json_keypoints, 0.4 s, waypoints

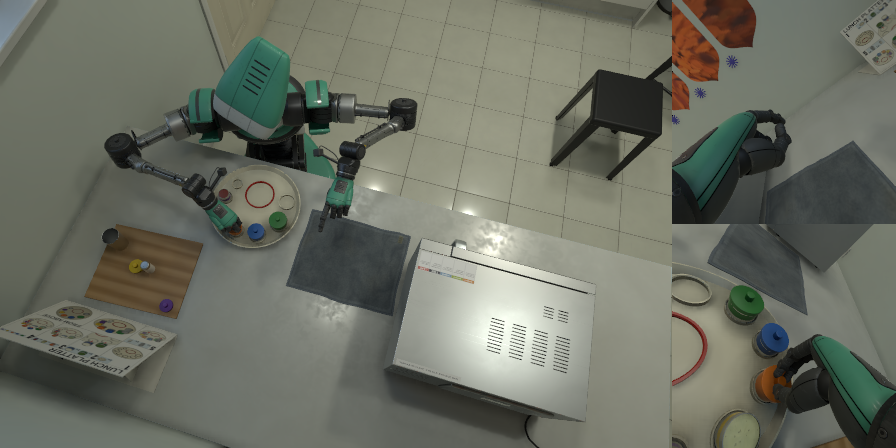R 513 -133 62, 1 -3 -100, 69 72 -1, 7, tips 15 36 124, 24 56 124, 6 58 125, -10 43 56, -22 42 51. L 589 213 236, 43 -17 -88, -82 33 -47, 0, tips 33 -78 95, 29 -110 121, 5 -40 64, -10 -38 59, -22 -38 54. Base. Camera 1110 190 1522, -36 3 -93, 9 100 0
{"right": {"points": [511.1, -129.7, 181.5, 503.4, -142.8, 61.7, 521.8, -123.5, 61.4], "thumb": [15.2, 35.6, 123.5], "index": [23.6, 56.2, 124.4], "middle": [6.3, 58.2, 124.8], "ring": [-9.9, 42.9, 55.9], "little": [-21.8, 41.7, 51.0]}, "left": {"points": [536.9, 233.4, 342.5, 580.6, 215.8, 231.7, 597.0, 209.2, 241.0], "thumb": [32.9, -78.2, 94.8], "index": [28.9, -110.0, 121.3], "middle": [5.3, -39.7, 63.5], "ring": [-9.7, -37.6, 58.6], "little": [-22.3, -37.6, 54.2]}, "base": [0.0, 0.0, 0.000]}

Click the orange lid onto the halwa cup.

{"right": {"points": [511.6, -130.1, 182.7, 502.1, -145.3, 62.9, 524.3, -122.0, 62.5], "thumb": [15.2, 32.4, 123.7], "index": [24.0, 59.7, 124.4], "middle": [6.4, 61.8, 124.9], "ring": [-10.2, 42.3, 56.1], "little": [-21.3, 41.3, 51.0]}, "left": {"points": [537.1, 233.4, 342.9, 580.8, 215.8, 232.0, 597.3, 209.2, 241.4], "thumb": [33.0, -78.4, 95.4], "index": [29.0, -110.4, 121.0], "middle": [5.3, -39.8, 63.5], "ring": [-9.7, -37.7, 58.6], "little": [-22.2, -37.6, 54.2]}, "base": [-0.1, -0.1, 0.000]}
